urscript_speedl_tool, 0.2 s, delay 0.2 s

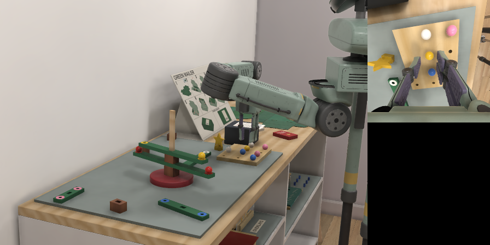R 245 505 1885, 0 100 0, 83 -1 -55, 33. Base. Camera 585, 0 24 97, 100 -2 0

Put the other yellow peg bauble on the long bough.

speedl(in_tool([-0.001, 0.001, 0.027, 0.00, 0.00, 0.00]), a=5)
rq_move(184)
set_base([0.000, 0.000, 0.00])
